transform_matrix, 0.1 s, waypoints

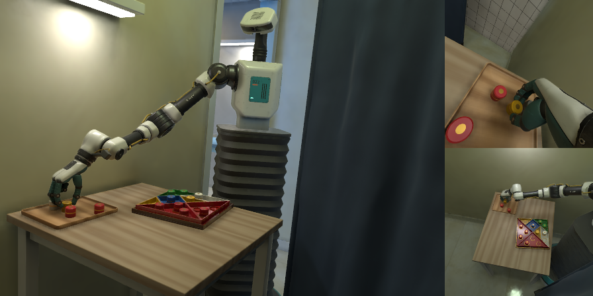R 413 -677 837, 0 0 -100, 67 -74 0, 28, tips 15 26 124, 24 69 125, 6 68 125, -10 41 66, -21 39 60. Base. Camera 1508 -287 1206, -99 10 -14, 9 99 9
matrix: 0.740 0.672 -0.001 0.413 0.672 -0.740 0.001 -0.677 -0.001 -0.001 -1.000 0.837; gripper: 0.028; thumb: 0.015 0.026 0.124; index: 0.024 0.069 0.125; middle: 0.006 0.068 0.125; ring: -0.010 0.041 0.066; little: -0.021 0.039 0.060
base: 0.000 0.000 0.000

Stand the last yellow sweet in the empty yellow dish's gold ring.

matrix: 0.740 0.672 -0.008 0.414 0.672 -0.740 0.005 -0.676 -0.003 -0.009 -1.000 0.837; gripper: 0.012; thumb: 0.015 0.028 0.124; index: 0.024 0.065 0.125; middle: 0.006 0.066 0.125; ring: -0.010 0.041 0.065
base: 0.000 0.001 0.000
